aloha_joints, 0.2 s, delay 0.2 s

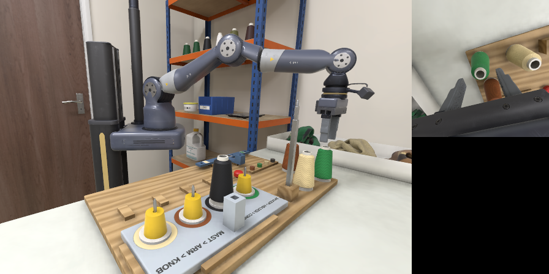R joints 34 72 22 0 86 23, 615 -374 161, -1 1 -100, -84 -55 0, 60. Torso joints 546. Base. Camera 150 -935 284, 13 97 -21, 99 -13 2
[0.594, 1.262, 0.386, 0.003, 1.502, 0.394, 0.54, 0.546, 0.000, 0.000, 0.000]

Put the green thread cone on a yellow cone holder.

[0.593, 1.277, 0.450, 0.003, 1.415, 0.387, 0.54, 0.546, 0.000, 0.000, 0.000]
